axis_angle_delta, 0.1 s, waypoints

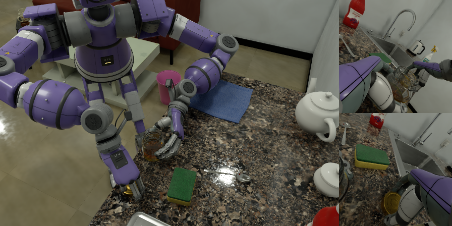R 631 -45 14, 0 0 -100, 97 26 0, 54, tips 16 11 125, 25 79 126, 6 80 125, -10 43 56. L 537 48 46, 21 -91 -34, -97 -22 -1, 64, tips 15 -8 124, 21 -86 125, 4 -88 125, -13 -87 122. Camera 1032 -70 694, -66 23 -71, 34 94 -1

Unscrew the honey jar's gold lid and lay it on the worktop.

right position: 0.0 0.0 0.0; rotation: -0.10 -0.67 0.74 0.1; gripper: 6.2; thumb: 0.0 -0.5 -0.1; index: 0.0 0.6 0.0; middle: 0.0 0.6 0.0; ring: 0.0 -0.1 0.2
left position: 0.0 0.0 -0.1; gripper: 7.1; thumb: -0.1 0.5 0.0; index: 0.0 -0.5 0.0; middle: 0.0 -0.6 0.0; ring: 0.0 -0.6 0.0
